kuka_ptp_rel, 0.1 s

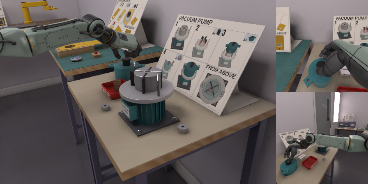R joints -11 23 70 12 -40 33, 782 208 111, 22 55 -80, 96 -27 8, 46, tips 19 23 149, 31 89 150, 8 88 149, -13 48 80. Torso joints 737. Base. Camera 344 -696 405, 43 79 -44, 86 -50 -6

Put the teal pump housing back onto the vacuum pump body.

PTP_REL {A1 0.02, A2 0.15, A3 -1.29, A4 0.34, A5 1.11, A6 -0.42}
